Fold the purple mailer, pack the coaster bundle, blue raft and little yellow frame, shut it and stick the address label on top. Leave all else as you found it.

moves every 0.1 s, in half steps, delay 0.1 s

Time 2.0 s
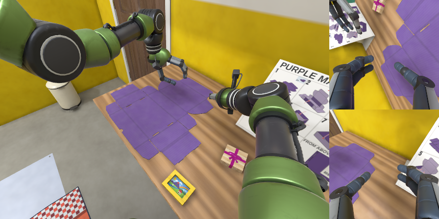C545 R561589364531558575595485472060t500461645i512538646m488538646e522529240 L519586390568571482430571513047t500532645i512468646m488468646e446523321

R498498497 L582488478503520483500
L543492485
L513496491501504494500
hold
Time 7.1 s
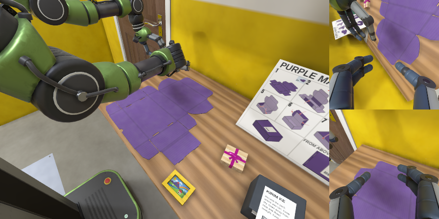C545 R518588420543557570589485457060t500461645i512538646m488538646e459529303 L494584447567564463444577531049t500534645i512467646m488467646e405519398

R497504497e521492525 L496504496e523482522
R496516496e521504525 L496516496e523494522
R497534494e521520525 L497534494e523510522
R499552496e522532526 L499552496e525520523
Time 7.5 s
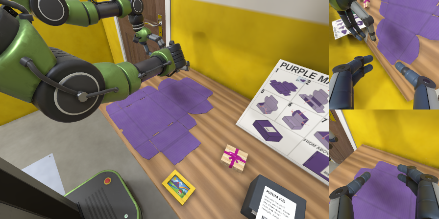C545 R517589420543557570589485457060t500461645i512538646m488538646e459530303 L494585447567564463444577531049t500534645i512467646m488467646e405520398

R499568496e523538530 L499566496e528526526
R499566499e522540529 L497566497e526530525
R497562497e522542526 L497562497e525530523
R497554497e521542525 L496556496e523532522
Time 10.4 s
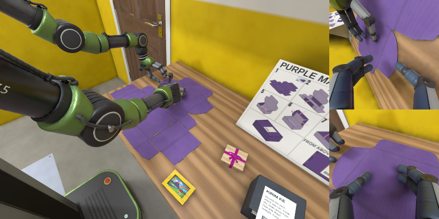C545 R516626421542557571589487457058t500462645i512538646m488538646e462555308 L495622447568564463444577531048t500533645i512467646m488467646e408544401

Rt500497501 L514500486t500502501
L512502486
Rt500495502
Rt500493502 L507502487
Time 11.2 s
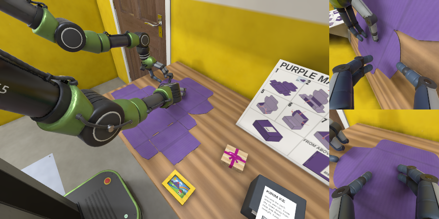C545 R516626421542557571589487457056t500464646i512538646m488538646e462555308 L497621446567565465443576531052t500536645i512467646m488467646e410543401

Rt500491501 L499494484t500496500
Rt500491501 L500494486t500495500
Rt500491501 L502492490t500494500
Rt500490501 L503490492t500493500
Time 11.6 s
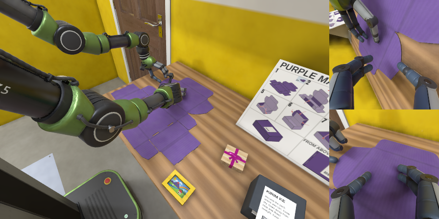C545 R516626421542557571590487457058t500463646i512538646m488538646e462555308 L497621445567565464443576531054t500538646i512467646m488467646e409545399

L503488492t500492499
L503486492t500491499
Rt500489500 L504484490t500490499
L504482490
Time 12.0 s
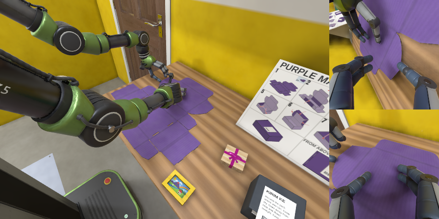C545 R516626421542557571590487457058t500463646i512538646m488538646e462555308 L496619445567565464443576531053t500538646i512467646m488467646e408545399

L507480487t500490499
Rt500489501 L510476485
L513474482t500490498
Rt500488501 L516472479t500490498
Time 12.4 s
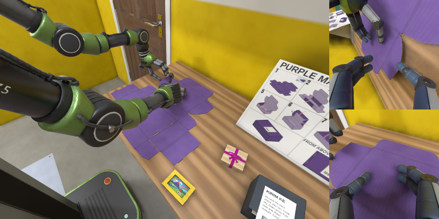C545 R516626421542557571589487457058t500462645i512538646m488538646e462555308 L497616444567565464443576531052t500536646i512467646m488467646e407546398

L519474479
L520476478t500492499
Rt500488501 L517484483t500494500
Rt500488501 L513492488t500496500
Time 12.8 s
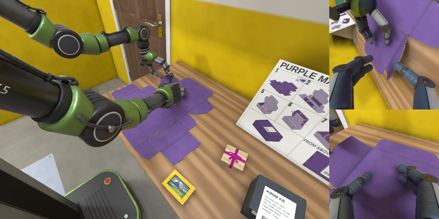C545 R516626421542557571589487457059t500462645i512538646m488538646e462555308 L498612442567565464443576531046t500530644i512467646m488467646e407547396

L504498493499500499500t500503501
Lt500507501
Lt500507501
hold
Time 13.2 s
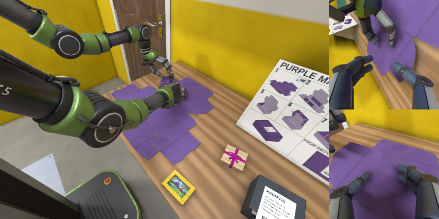C545 R517626421542557571589487457060t500460646i512538646m488538646e462555308 L501610440567565464443576531045t500529645i512467646m488467646e408547396

hold
Lt500501500
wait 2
L496502501
hold
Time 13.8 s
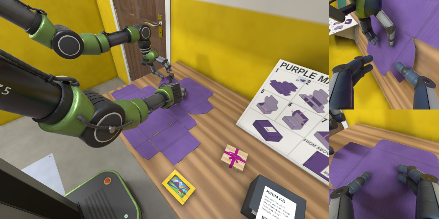C545 R517626421542557571589487457060t500461646i512538646m488538646e462555308 L500610440567564464443577531049t500534645i512467646m488467646e408547396

L497502503
hold
hold
hold
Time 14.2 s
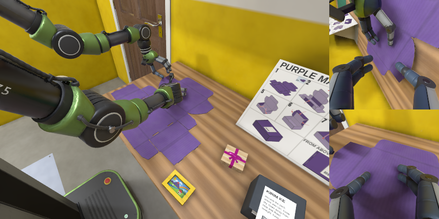C545 R517626421542557571589487457060t500461646i512538646m488538646e462555308 L500611441567564464443577531049t500534645i512467646m488467646e408547396

L487508515
L474514530500502500500
L466528540
L468538536
L478550521
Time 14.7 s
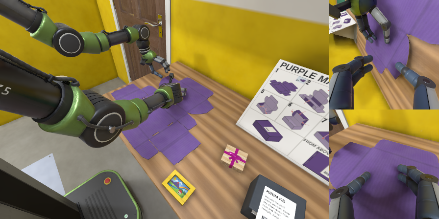C545 R517626421542557571589487457060t500461646i512538646m488538646e462555308 L498612444567564463444577531049t500534645i512467646m488467646e408546398

Rt500489500 L489554503503502500500
L499540490511506500500
L506524483520512500500
L512510480527518502500
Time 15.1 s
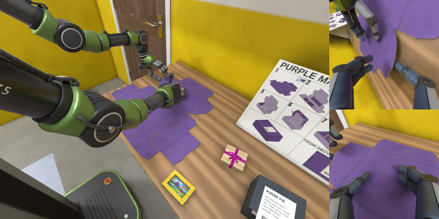C545 R517626421542557571589487457060t500461645i512538646m488538646e462555308 L496620447567565463444576533049t500534645i512467646m488467646e409544401

L515502478531520501500
L516500479531522501500
L515502478530520499500
L512500486521514499500
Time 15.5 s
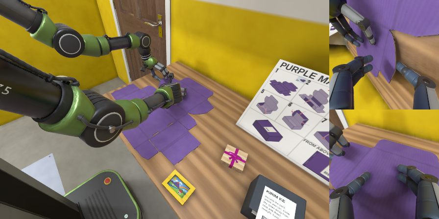C545 R517626421542557571589487457060t500461645i512538646m488538646e462555308 L498622444562571467448569550049t500534645i512467646m488467646e408547396

hold
hold
hold
hold
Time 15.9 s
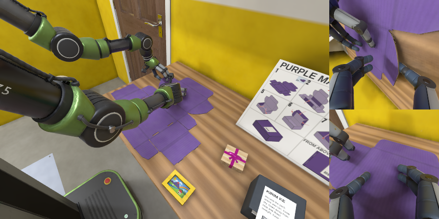C545 R517626421542557571589487457060t500461645i512538646m488538646e462555308 L500622442561573470452564559050t500534645i512467646m488467646e408548393

Rt500489501 Li500504500m500504500
hold
Li500504500m500504500
Li500504500m500504500
Li500504500m500504500
Li500504500m500504500
Li500504500m500504500
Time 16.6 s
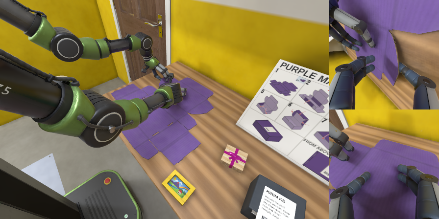C545 R517626421542557571589487457060t500461645i512538646m488538646e462555308 L500622442561573470452564559044t500534645i512473646m488473646e408549393

Li500504500m500504500
Li500504500m500504500
Li500504500m500504500
Li500504500m500504500
Li500504500m500504500
Li500504500m500504500
Li500504500m500504500
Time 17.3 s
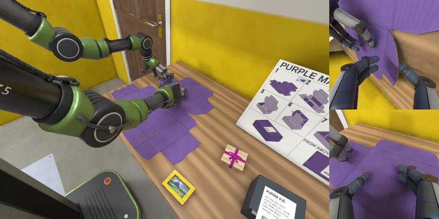C545 R517626421542557571589487457060t500461645i512538646m488538646e462555308 L500622442561573470452564559035t500534645i512482646m488482646e408549393

Li500504500m500504500
Rt500490501 Li500504500m500504500
Li500504500m500504500
Li500504500m500504500
Li500504500m500504500
Li500504500m500504500
Rt500489501 Li500504500m500504500
Li500504500m500504500
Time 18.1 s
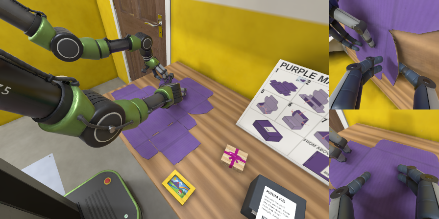C545 R517626421542557571589487457059t500461646i512538646m488538646e462555308 L500622442561573470452564559027t500534645i512490646m488490646e408549393

Li500504500m500504500
Li500504500m500504500
Lt500497500i500501500m500501500
Lt500493499i500502498m500502498
Lt500488498i500505497m500505497
Lt500488497i500507496m500507496
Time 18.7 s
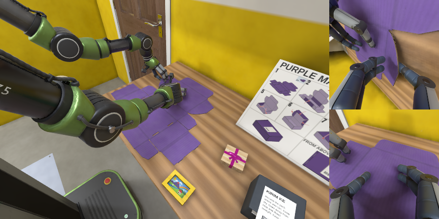C545 R517626421542557571589487457060t500461646i512538646m488538646e462555308 L500622442561573470452564559021t500532645i512494646m488494646e408548393

Lt500488497i500507497m500507497
Li500506499m500506499
Lt500493499i500505500m500505500
Rt500489500 Li500504500m500504500
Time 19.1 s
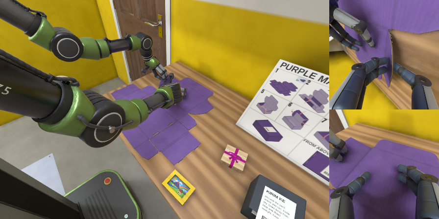C545 R517626421542557571589487457059t500461646i512538646m488538646e462555308 L500622443561573470452564559002t500521643i512502642m488502642e408548393

Lt500494499i500505499m500504499
Lt500493498i500505498m500504499
Lt500492498i500505498
Li500506498m500504499
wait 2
L496502498t500491497i500506497m500504498
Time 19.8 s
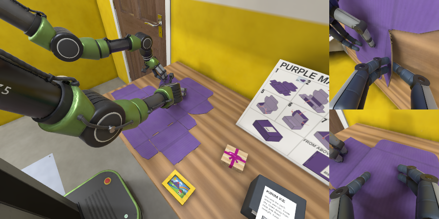C545 R517626421542557571589487457059t500461645i512538646m488538646e462555308 L500622443561573470452564559000t500520644i512504644m488505644e408549393

L494502500
L494502503
Rt500489501
hold
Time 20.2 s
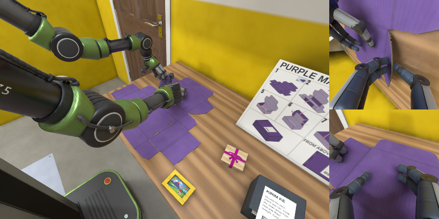C545 R517626421542557571589487457060t500461645i512538646m488538646e462555308 L499622443561573469452565559000t500520644i512504644m488505644e408549393

hold
R492506497
R492484497
R478464485497498497500
R451444463502498496500 L496498498
